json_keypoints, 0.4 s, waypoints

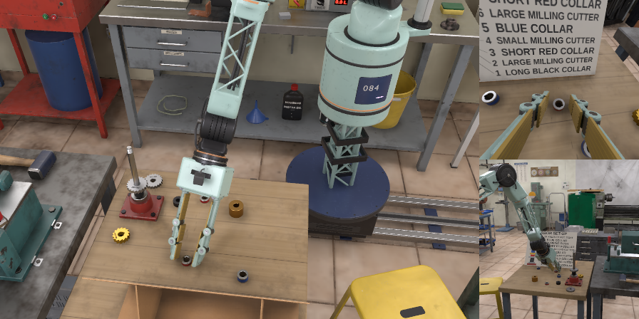R 726 -740 32, 57 -34 -74, -52 -85 -1, 48. Base. Camera 1429 -724 994, -73 13 -68, 17 99 0
{"arm": {"points": [657.3, -698.3, 121.2, 743.8, -710.7, 32.3, 708.6, -768.6, 31.9]}, "base": [0.0, 0.0, 0.000]}

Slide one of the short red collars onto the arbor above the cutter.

{"arm": {"points": [657.4, -698.3, 120.3, 733.4, -728.0, 31.3, 718.9, -751.7, 31.2]}, "base": [0.0, -0.1, 0.000]}
